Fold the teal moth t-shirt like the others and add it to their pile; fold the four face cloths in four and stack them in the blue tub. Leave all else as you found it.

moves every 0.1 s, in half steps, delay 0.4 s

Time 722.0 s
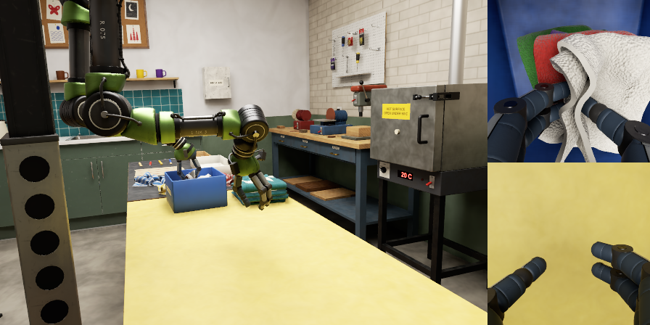C510 R504571497523597507572488431045t500469646i512531646m488530647e419505464 L439580621510599503597490521004t500515646i512495647m488493647e365504551

L498494499
L498486499
L500476500
L501468498
L503466499
L504464501501500498500
L506464502501500496500
L507464500
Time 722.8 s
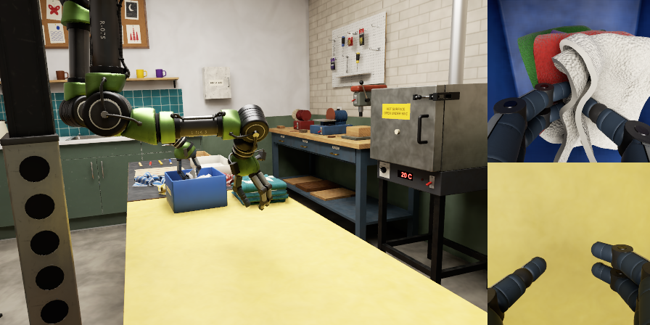C510 R504571497523597507572488431045t500469646i512531646m488530647e419505464 L440578621510599503597490521004t500515646i512495647m488493647e364504550

L508464503501500496500
L509464501
L509464501502502497500
L509464501
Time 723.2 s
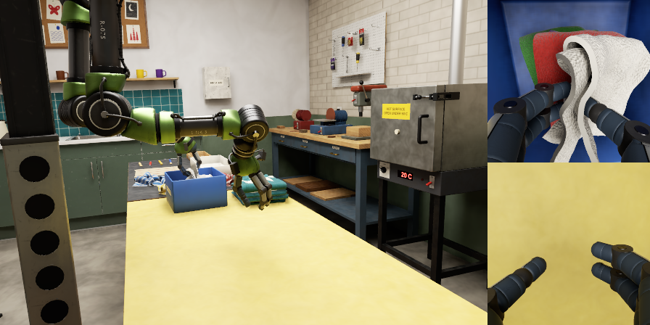C510 R504571497523597507572488431045t500469646i512531646m488530647e419505464 L440572622510599504597489521004t500515646i512495647m488493647e364504550

L510464502
L510466502500500500500
L512466504
L512466504499500502500
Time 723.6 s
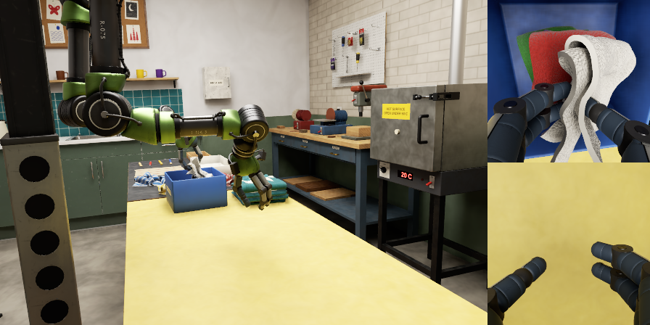C510 R504571497523597507572488431045t500469646i512531646m488530647e419505464 L442567622512599504597487521004t500515646i512495647m488493647e364504550

L512466504
L513464502499500502500
L513466502499500502500
L513464502499500502500
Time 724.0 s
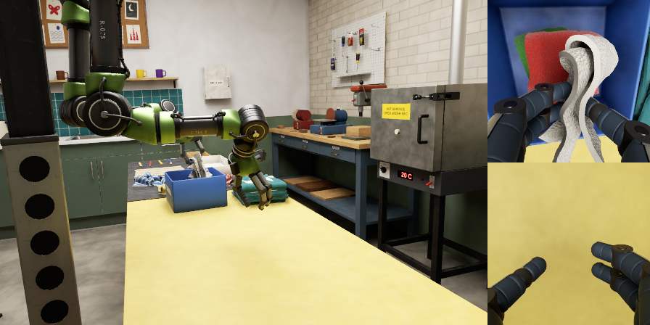C510 R504571497523597507572488431045t500469646i512531646m488530647e419505464 L445560623512599504597487521004t500515646i512495647m488493647e365504551

L510466502499500502500
L510466502499500502500
L509464501501502503500
L507464500
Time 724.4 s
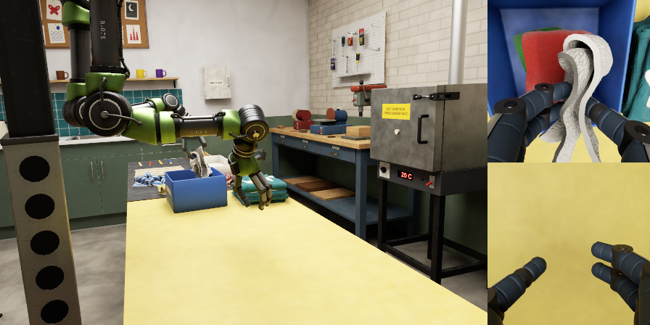C510 R504571497523597507572488431045t500469646i512531646m488530647e419505464 L447555623511599504597488521004t500515646i512495647m488493647e366505553

L506464499501504503500
L504462501499504502500
L504462501498506503500
L503462499
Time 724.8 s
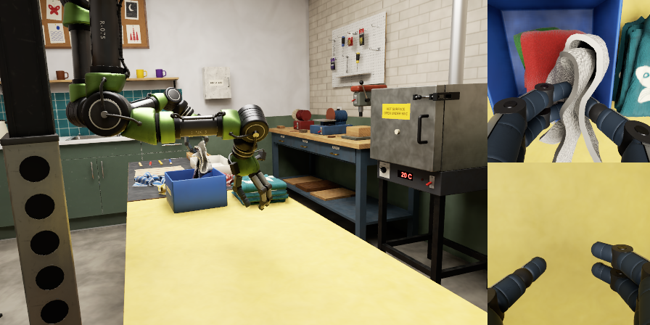C510 R503571497523597507572488431045t500469646i512531646m488530647e419505464 L449549624510599503597490520004t500515646i512495647m488493647e368505556

L501466498501504503500
L501470498501504503500
L501476498
L501482498
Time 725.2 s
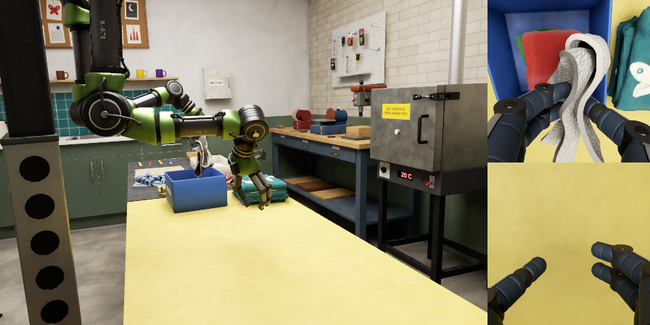C510 R503571497523597507572488431045t500469646i512531646m488530647e419505464 L450543624509600503598491518004t500515646i512495647m488493647e370505557

L501490498
hold
hold
hold
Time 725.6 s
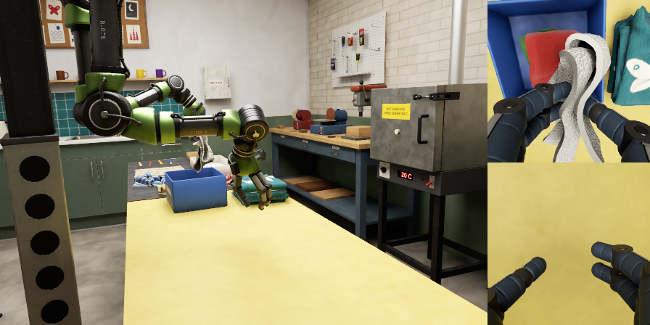C510 R503571497523597507572488431045t500469646i512531646m488530647e419505464 L451538624507600503598493516004t500515646i512495647m488493647e371505559

hold
hold
hold
hold
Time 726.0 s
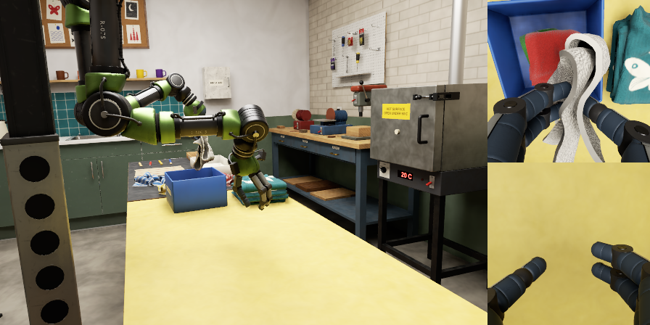C510 R503571497523597507572488431045t500469646i512531646m488530647e419505464 L451537624507600503598493516004t500515646i512495647m488493647e372505560

hold
L497498486500504500500
L498498474500510500500
L498496457500514500500
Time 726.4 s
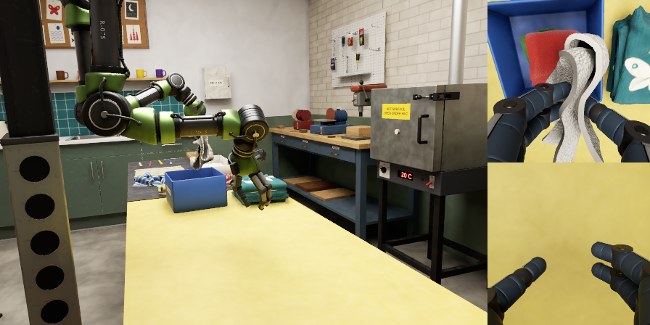C510 R503571497523597507572488431045t500469646i512531646m488530647e419505464 L451537624507600503598493516004t500515646i512495647m488493647e372505560

L500496447501518498500
L500496440501520498500
L500498437503522499500
L500498437503522499500
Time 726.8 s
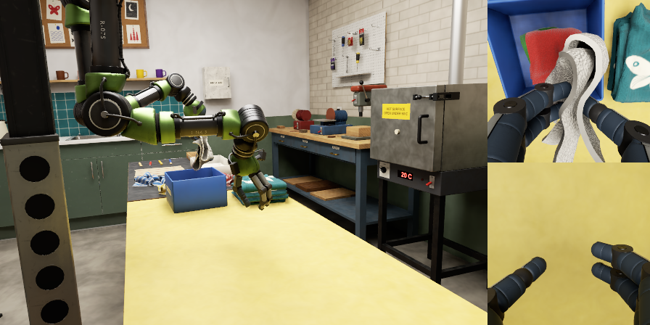C510 R504571497523597507572488431045t500469646i512531646m488530647e419505464 L451537622507600502599493514004t500515646i512495647m488493647e371505559

L498498436501520498500
L498498436501520498500
L498500436501520498500
L497502437501522498500
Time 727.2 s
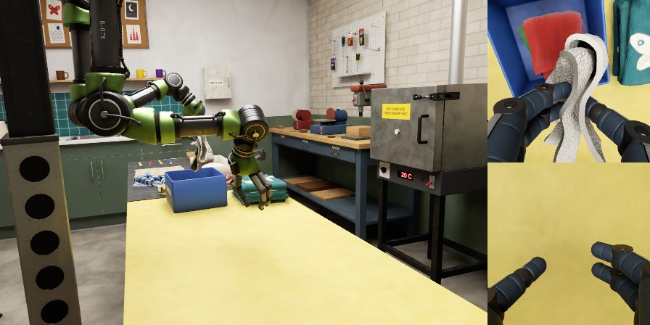C510 R503571497523597507572488431045t500469646i512531646m488530647e419505464 L451537612507600503600493502004t500515646i512495647m488493647e366505555

L496506436500522500500
L493512439500520500500
L492516438500518500500
L489522442500516500500
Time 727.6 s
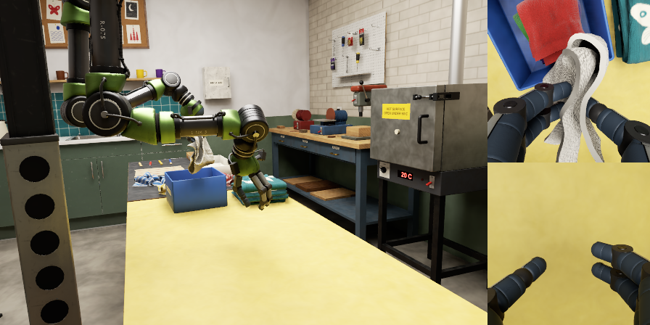C510 R503571497523597507572488431045t500469646i512531646m488530647e419505464 L451537602508600503599492491004t500515646i512495647m488493647e362504553

L488526443502514501500
L486530446502514501500
L485532448500514500500
L485532448500514500500
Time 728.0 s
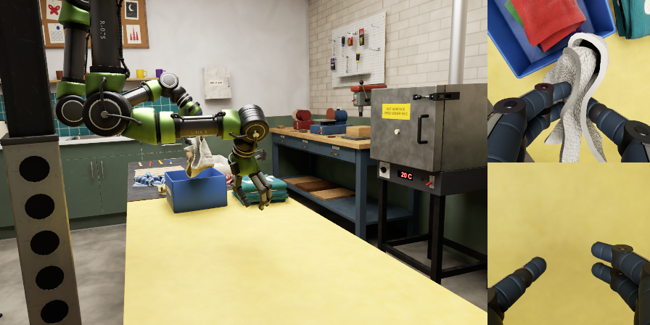C510 R504572497523597507572488431045t500469646i512531646m488530647e419505464 L451539592508600503598493480004t500515646i512495647m488493647e356503551

L485532448500514500500
L485532448500514500500
L484534450499514502500
L485536451500514500500
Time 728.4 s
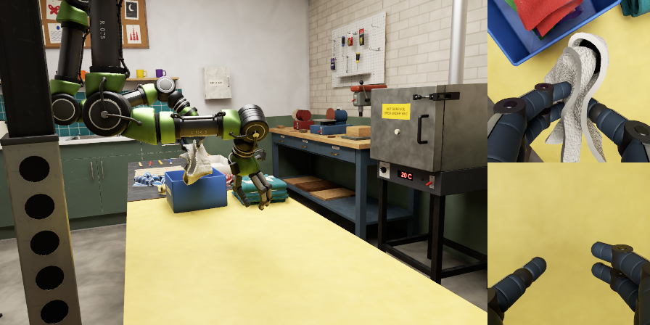C510 R504571497523597507572488431045t500469646i512531646m488530647e419505464 L449544583508600503596494472004t500515646i512495647m488493647e350502551

L484538453502514501500
L485542455501512503500
L487544459499510504500
L487548466501506506500
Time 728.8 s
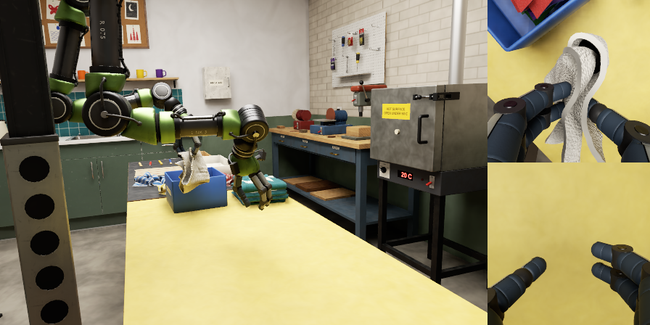C510 R503571497523597507572488431045t500469646i512531646m488530647e419505464 L447549574507600502593494464004t500515646i512495647m488493647e344500552

L488552472501506506500
L487556476503506507500
L489558480502506508500
L490558479502504508500
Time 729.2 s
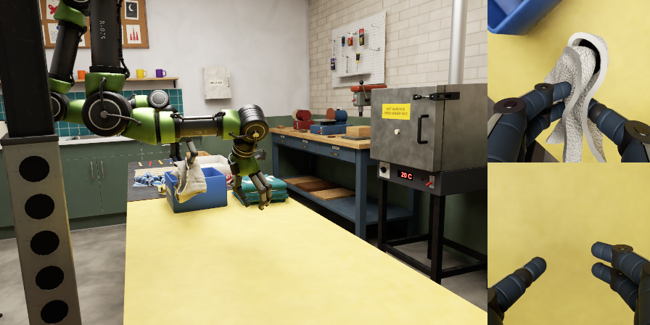C510 R503571497523597507572488431045t500469646i512531646m488530647e419505464 L444556566506600503591496458004t500515645i512495647m488493647e341499554

L495556479502504508500
L506554477502504511500
L516552477505504513500
L529546476504502515500
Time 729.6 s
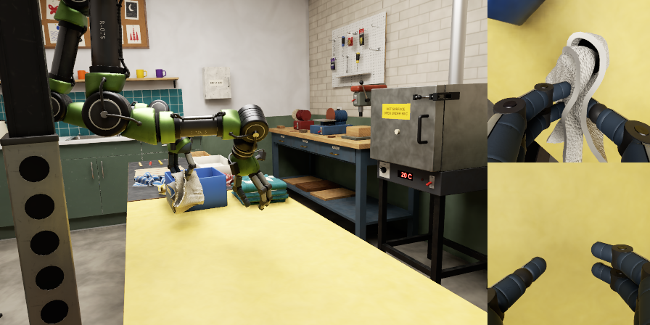C510 R503571497523597507572488431045t500469646i512531646m488530647e419505464 L442567562501600504589501455004t500515645i512494647m488493647e341500558

L536542476506502516500
L543538476506502516500
L544536475506502516500
L547534474505502513500
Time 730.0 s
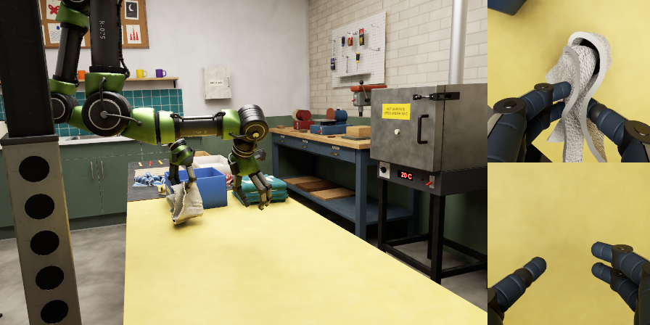C510 R503571497523597507572488431045t500469646i512531646m488530647e419505464 L443575558495600505588507453004t500514645i512494647m488493647e346501560

L547532474505502511500
L548530473505502511500
L547528474505500511500
L548528473505500511500
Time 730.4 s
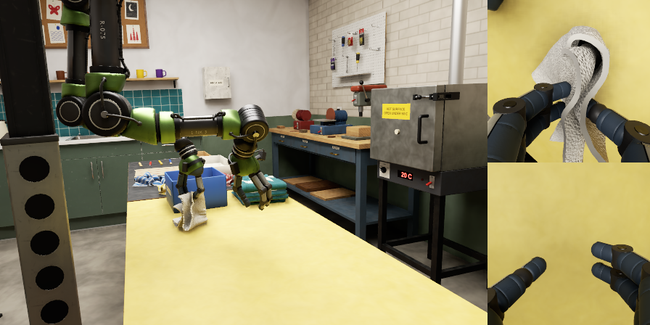C510 R504572497523597507572488431045t500469646i512531646m488530647e419505464 L450583554484598509586518453004t500514645i512494647m488493647e362505562

L547528474504502508500
L548528473504502508500
L547528474504502508500
L544526475503502507500
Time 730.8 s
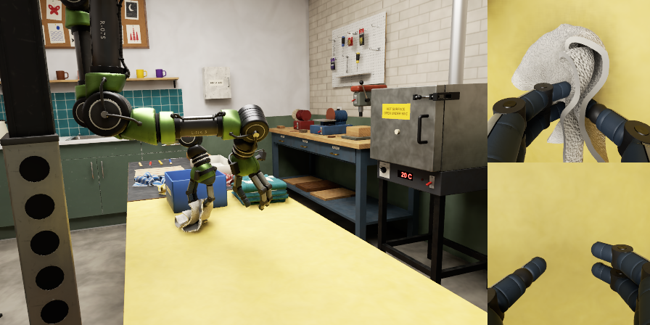C510 R504572497523597507572488431045t500469646i512531646m488530647e419505464 L458588550478597512585525453004t500514645i512494647m488492647e372505561

L538522477504502505500
L529518483502502504500
L521512488
L510506492
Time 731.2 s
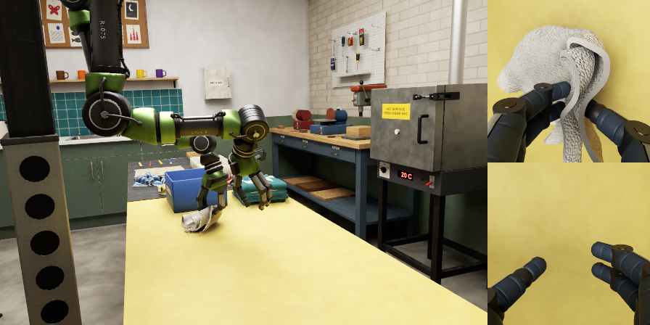C510 R504572496523597507572488431045t500469646i512531646m488530647e419505464 L466593546473595515583531454004t500514645i512494647m488492647e386504559

hold
hold
hold
hold
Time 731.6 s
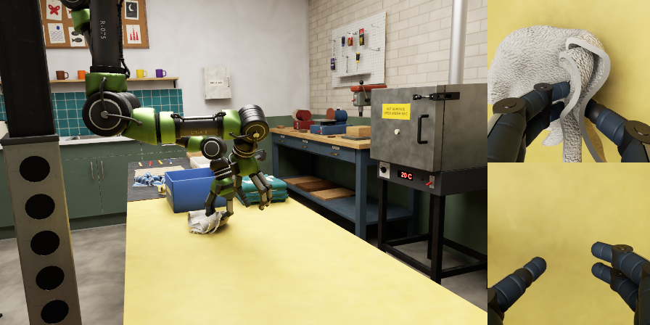C510 R504572496523597507572488431045t500469646i512531646m488530647e419505464 L472597542470594517582534454004t500514645i512494647m488492647e398502556

hold
L499502502
hold
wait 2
L500500500t500474487i500521489m500521489
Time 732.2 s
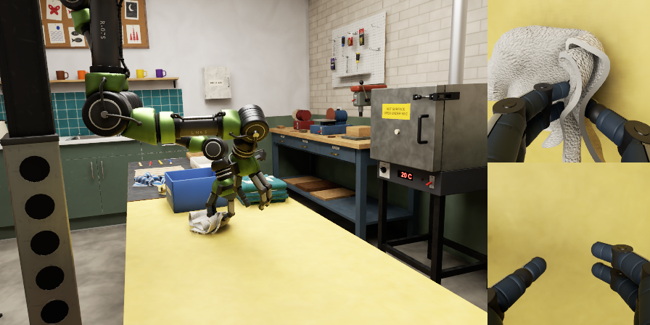C510 R504572496523597507572488431045t500469646i512531646m488530647e419505464 L472597542470594516582534454004t500514645i512494647m488492647e398502556

Lt500484492i500510494m500511493
L503498499t500504499i500489499m500491499
L504498498t500518501i500476500m500480500
L505498496499500497500t500522501i500474500m500476500
L503498495t500520501i500479500m500478500
L502498497t500508500i500490500m500489500
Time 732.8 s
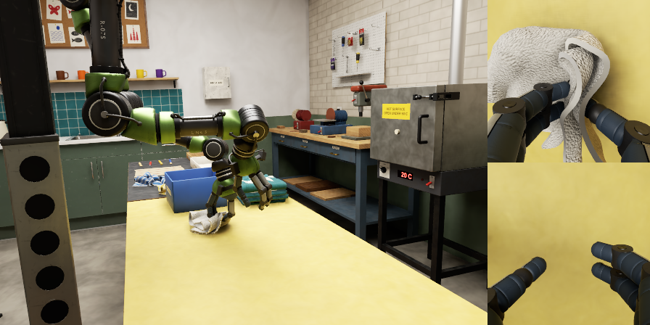C510 R504572496523597507572488431045t500469646i512531646m488530647e419505464 L473597542470594516582534454005t500514645i512493647m488492647e398502556

L504498498i500498500m500496500
L504498498498500499500t500499500
L505498496m500501500
L505498496499500497500t500499500
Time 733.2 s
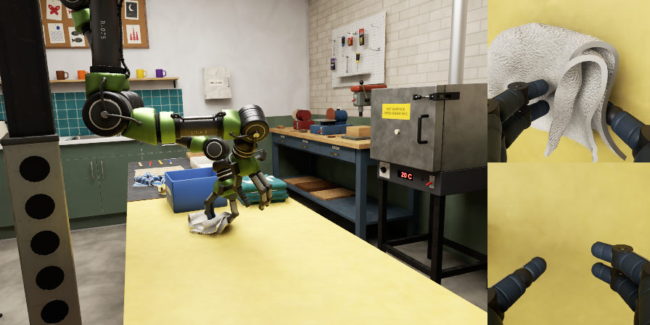C510 R504572496523597507572488431045t500469646i512531646m488530647e419505464 L474597542471594516582533453046t500533646i512469647m488470647e399502556

L505498496499500497500
L504498498
L502498497
L501498498
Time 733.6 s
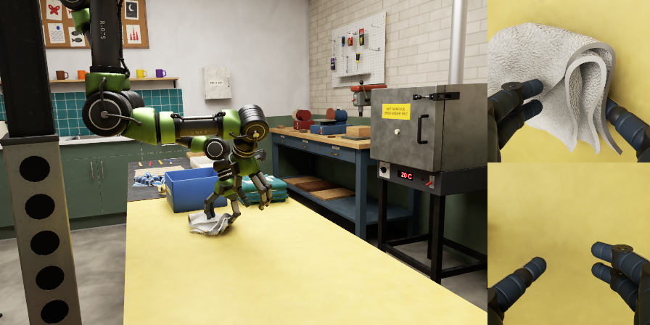C510 R504572496523597507572488431045t500469646i512531646m488530647e419505464 L475597541471595516582533453052t500535646i512467647m488466647e400501556

L501498498498498499500
hold
hold
hold
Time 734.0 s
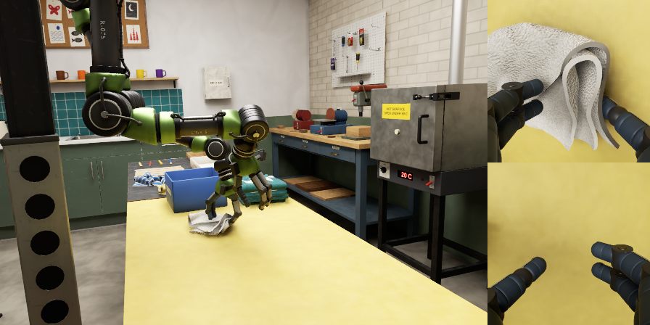C510 R504572496523597507572488431045t500469646i512531646m488530647e419505464 L476597541473595516583532453051t500535646i512467647m488467647e400501556

L506498495499500497500t500501500i500499500m500499500
L517496490497500493500
L531494483495500489500
L542494478494498488500i500499500m500499500
L547494474493498485500
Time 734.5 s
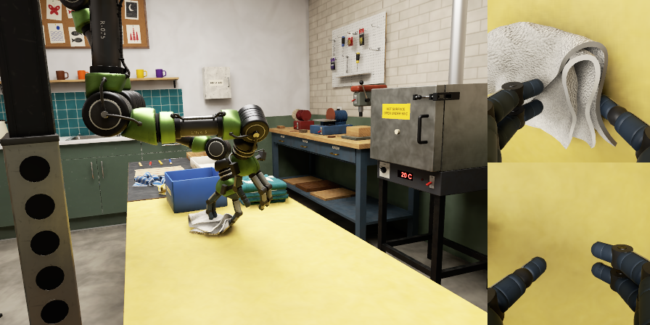C510 R504572496523597507572488431045t500469646i512531646m488530647e419505464 L476597540473595515583531454051t500535646i512467647m488467647e400501556

L548492473493498485500
L544484475493498485500
L539472478491498484500
L529460486490500483500
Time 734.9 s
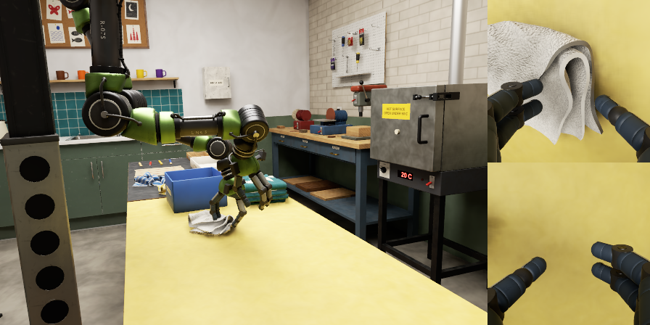C510 R504572496523597507572488431045t500469646i512531646m488530647e419505464 L481596538477597513584526453052t500535646i512466647m488466647e403500555

L519452494491502482500
L509452508494510484500
L501456520495518487500
L494462533498528489500
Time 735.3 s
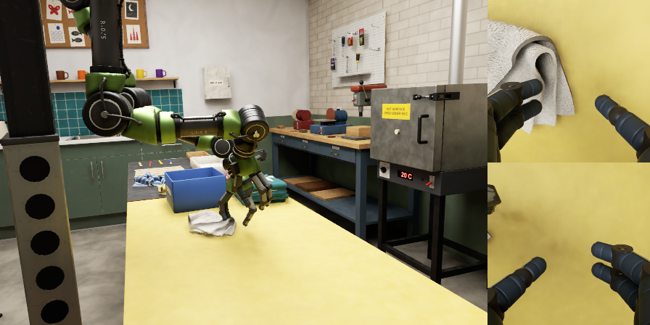C510 R504572496523597507572488431045t500469646i512531646m488530647e419505464 L489594534485599508587517454053t500535646i512466647m488466647e406499554

L492464540500534490500
L491464545501538488500
L489464548501540488500
L489464548501540488500
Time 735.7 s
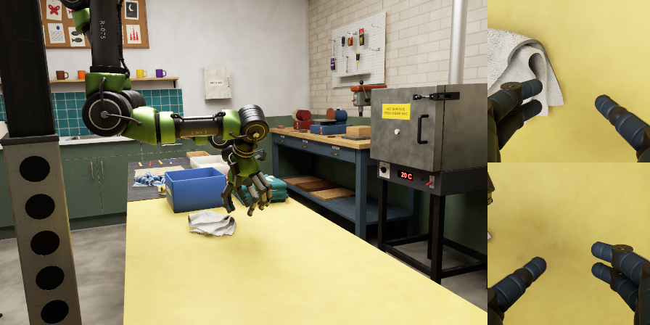C510 R504572496523597508572488431045t500469646i512531646m488530647e419505464 L492587534495600504586507449053t500535646i512466647m488466647e400501556

L486464549500540490500
L487466547501540491500
L484470547500540493500
L481474548499540494500
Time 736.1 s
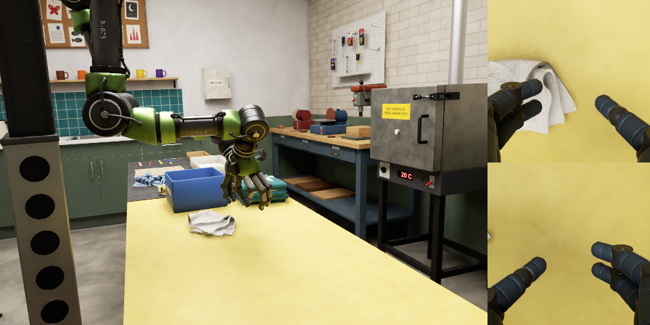C510 R504572496523597508572488431045t500469646i512531646m488530647e419505464 L491580542503600504571501430053t500535646i512466647m488466647e392503560

L479478548498540499500
L477482547498540499500
L475484546499542502500
L474484545499542502500
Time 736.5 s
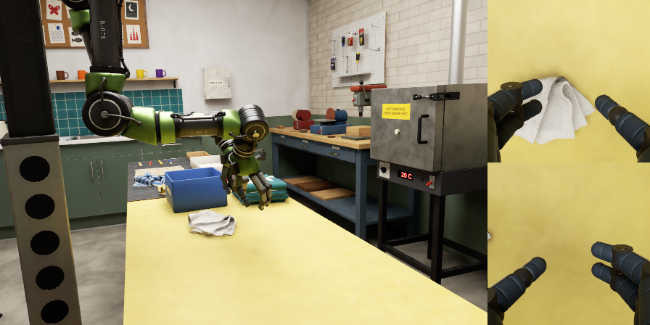C510 R504572496523597507572488431045t500469646i512531646m488530647e419505464 L489574550509600503553498415053t500535646i512466647m488466647e389504562

L474484545499540502500
L476486542499536502500
L478488538499532502500
L482490529499526502500
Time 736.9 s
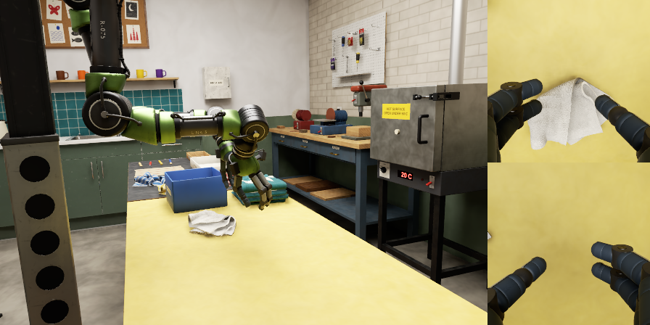C510 R504572496523597507572488431045t500469646i512531646m488530647e419505464 L486572557511599500534496406053t500535646i512466647m488466647e389504563

L485492521499520502500
hold
hold
L499500502500502500500
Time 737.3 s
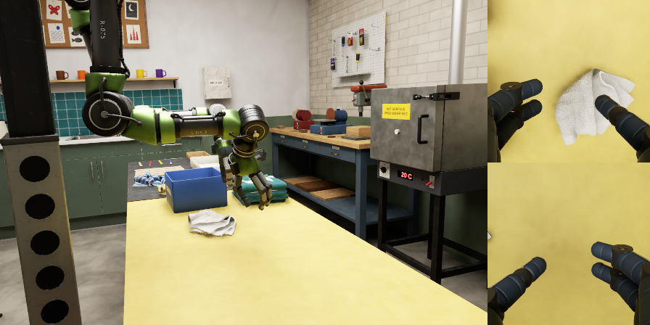C510 R504572496523597507572488431045t500469646i512531646m488530647e419505464 L482569565510599497510496401053t500535646i512466647m488466647e391504565

hold
hold
L498498499
hold
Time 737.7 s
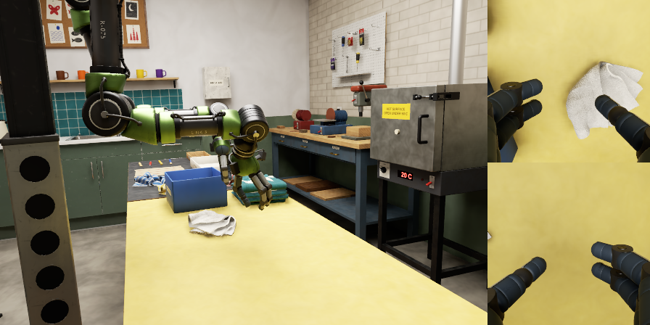C510 R504572497523597507572488431045t500469646i512531646m488530647e419505464 L481569567509600495504495400053t500535646i512466647m488466647e392503566

L497498498500498500500t500496500i500504500m500504500
L494504488502492501500t500495500i500505500m500505500
L492510477501484503500t500495500i500505500m500505500
L486518461502474504500t500498500i500501500m500501500
L484524450501466506500t500493499i500506499m500506499
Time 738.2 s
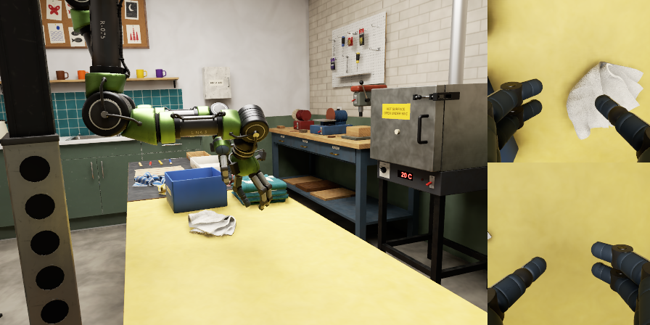C510 R504572496523597507572488431045t500469646i512531646m488530647e419505464 L481569567509600495503495400052t500535646i512466647m488466647e392503566

L481526440501462506500t500497500i500503500m500503500
L481528440501460506500t500492498i500507499m500507499
L481528440501460506500t500501500i500500501m500501500
L481528440501460506500i500499500m500499500
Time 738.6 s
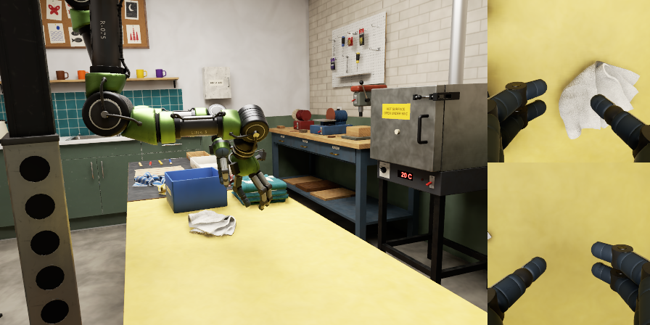C510 R504572497523597507572488431045t500469646i512531646m488530647e419505464 L479571563507600497514496401044t500531646i512470647m488470647e390504565

L482528441499458504500
L481528443499458504500
L481530443502462504500
L480534445502464504500
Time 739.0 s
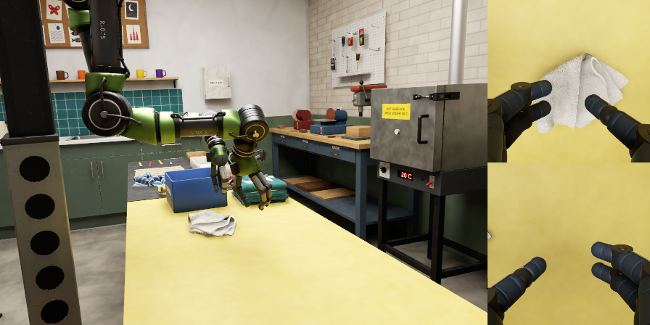C510 R503571496523597507572488431045t500469646i512531646m488530647e419505464 L476576552503600499539498408035t500526645i512474647m488475646e383505562

L478544444502466504500
L479550446502468501500
L479550449502470501500
L482546456502474501500
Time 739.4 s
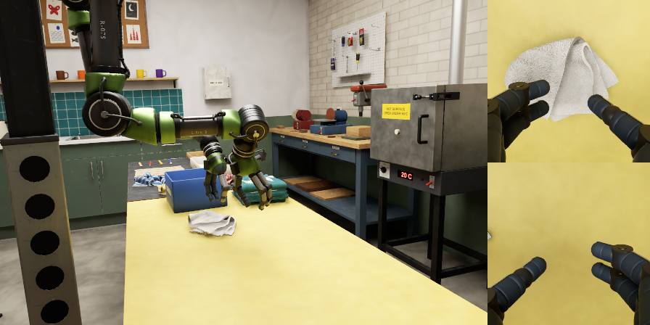C510 R504572496523597507572488431045t500469646i512531646m488530647e419505464 L473582542500600501559501419038t500528645i512473646m488473646e379505561

L486536464502478501500
L489526473502484501500
L493514483
hold
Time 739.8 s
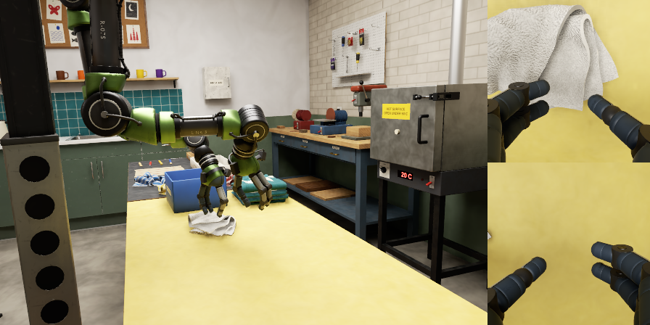C510 R504572496523597507572488431045t500469646i512531646m488530647e419505464 L470590533498600502573503432038t500528645i512473646m488473646e378505560

L497502498
hold
hold
hold
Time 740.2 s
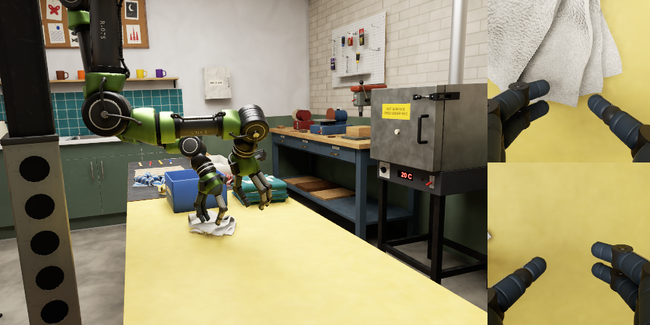C510 R504572496523597507572488431045t500469646i512531646m488530647e419505464 L469594530497600503578504437038t500528645i512473646m488473646e379505560

L498514503
L499528504
L499530504
L499520502
L499512502
L499508502
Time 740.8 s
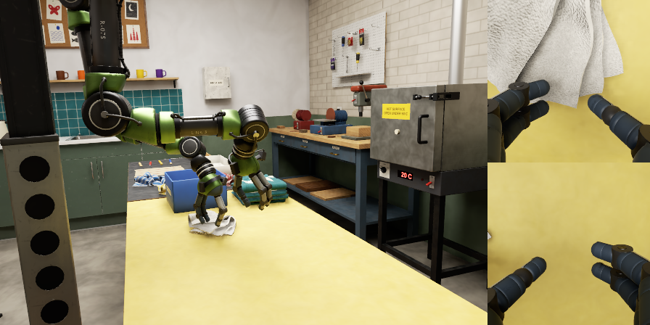C510 R504572496523597507572488431045t500469646i512531646m488530647e419505464 L469595530497600503578504437038t500528645i512473646m488473646e379505560

L497508501
L497508501
L498506499
hold
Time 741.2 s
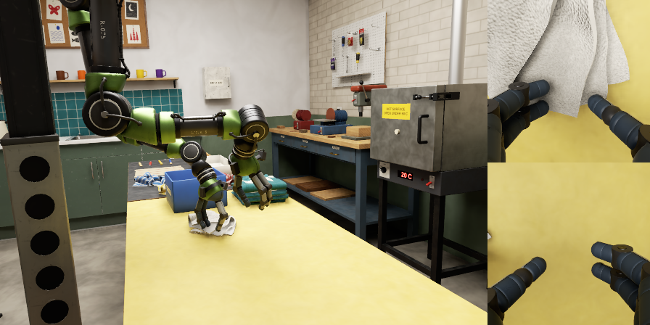C510 R504572496523597507572488431045t500469646i512531646m488530647e419505464 L469599530497600503577504437038t500528645i512473646m488473646e381505559

L497502501
hold
hold
L497502501t500497500i500504500m500504500
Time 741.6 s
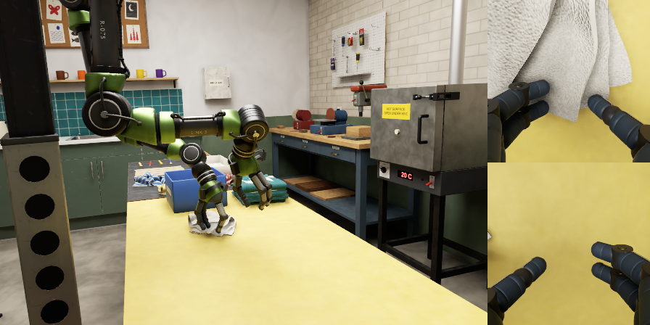C510 R504572496523597507572488431045t500469646i512531646m488530647e419505464 L469600530497600503578504437038t500528645i512473646m488473646e382505559

Lt500496500
L496502502i500504500m500504500
L496502502t500496500i500504500m500504500
Lt500496500i500504500m500504500
L494502501t500496500i500504500m500504500
L493502503t500496500i500504500m500504500
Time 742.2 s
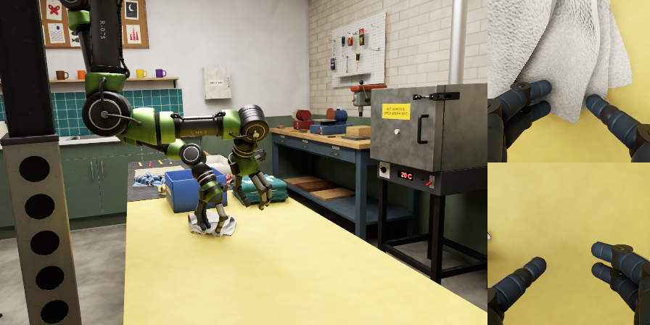C510 R504572496523597507572488431045t500469646i512531646m488530647e419505464 L469600530497600503578504437033t500525645i512475646m488475646e382505559

Lt500496500i500505500m500504500
L495500504t500496500m500504500
Lt500496500i500504500m500504500
L493502503t500496500i500505500m500504500
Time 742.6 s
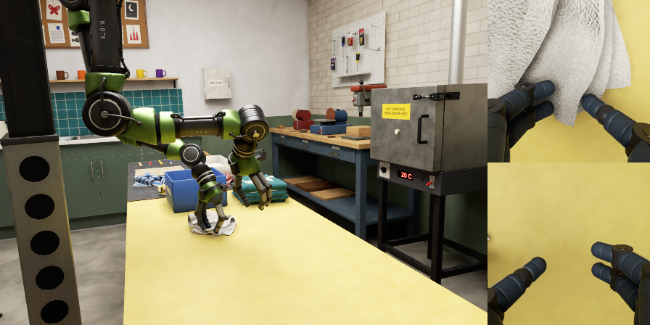C510 R504572496523597507572488431045t500469646i512531646m488530647e419505464 L468601531497600503578504437025t500521645i512479646m488479646e381505559

Lt500496500m500504500
Lt500495500i500505500m500504500
Lt500495500i500505500m500504500
L497502501t500495500i500506500m500505500
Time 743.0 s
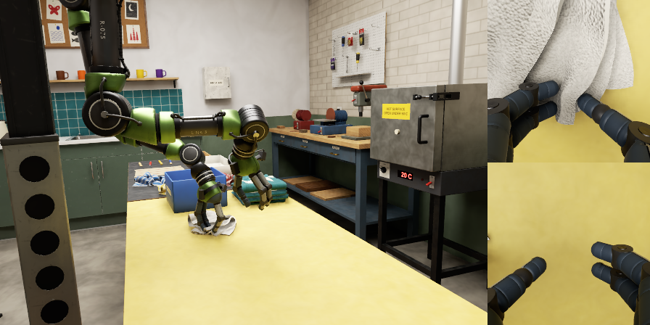C510 R504572496523597507572488431045t500469646i512531646m488530647e419505464 L468601531497600503577504437017t500517645i512482647m488483646e381505559

Lt500499500m500505500
Li500502499m500506500
Lt500499499m500506500
Lt500496499i500503499m500502499
Lt500486494i500511496m500510495
Lt500488495i500510497m500508496
